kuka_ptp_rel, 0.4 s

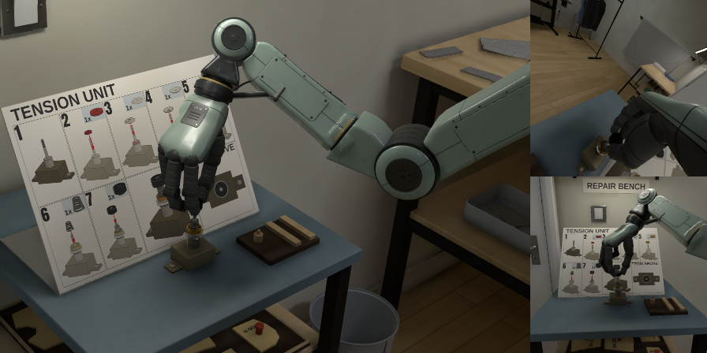R joints -60 38 81 39 -108 -65, 272 578 121, 0 0 -100, -78 62 0, 18, tips 19 37 148, 31 73 150, 8 74 150, -13 51 67. Torso joints 648. Base. Camera -924 693 850, 86 -16 -49, -14 -99 8

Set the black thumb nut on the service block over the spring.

PTP_REL {A1 0.05, A2 -0.61, A3 -0.45, A4 -0.21, A5 0.79, A6 -0.74}
GRIP(2.9)
